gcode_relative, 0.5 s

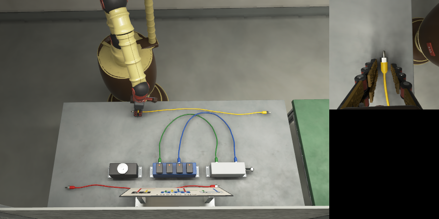R 402 -36 24, -6 -14 -99, -94 34 1, 31. Base. Camera 1115 -87 1546, -40 12 -91, 33 94 -2

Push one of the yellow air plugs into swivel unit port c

G91 G1 X0.1 Y0.4 Z-0.5 A0.0 B0.0 C0.0 S0.5
